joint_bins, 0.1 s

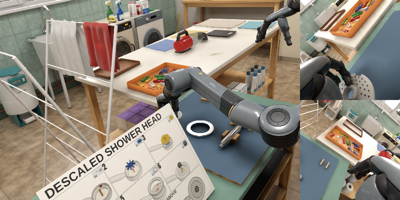R joints 97 52 -61 121 76 -97 88, 506 11 313, 0 0 -100, 100 0 0, 96, tips 17 -13 122, 29 106 123, 6 107 125, -18 107 121. L joints 47 55 -28 70 66 -63 -3, 723 389 77, 0 0 -100, -97 26 0, 12, tips 17 -26 107, 26 -65 109, 6 -44 68, -13 -40 60. Torso joints 625. Base. Camera 40 1001 633, 71 -54 -46, -65 -75 -13

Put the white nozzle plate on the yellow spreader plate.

128 128 128 128 128 128 128 255 128 128 128 128 128 128 128 128 128 128 128 128 116 133 128 155 109 123 166 0 128 128 128 128 128 128 128 128 128 128 128 128 128 128 128 128
